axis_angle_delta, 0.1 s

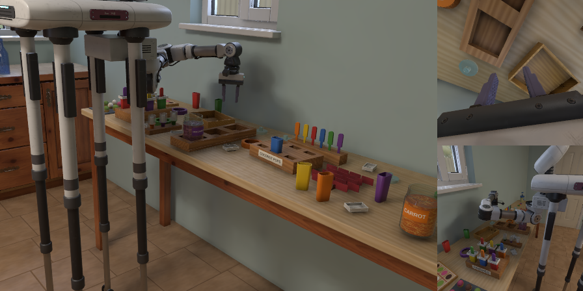R 638 -102 1014, -1 0 -100, -65 76 1, 47. Base. Camera -689 -1454 1407, 65 69 -31, 74 -67 4

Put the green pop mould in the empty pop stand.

position: 2.2 5.5 0.0; rotation: 0.00 0.00 -1.00 5.0
